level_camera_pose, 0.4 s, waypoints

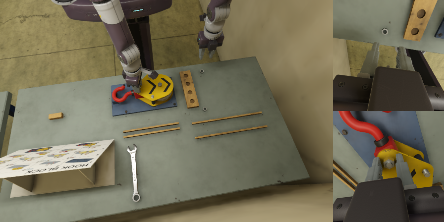R -133 719 432, 0 100 0, 13 0 99, 29. L 177 666 567, 0 100 -1, -99 0 -14, 35. Base. Camera 816, 0 92 40, 100 0 0
R467680358500600500513500599029 L544667392500600499401500486035 B500500500

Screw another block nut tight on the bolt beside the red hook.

R467680358499600500430500572029 L544666392
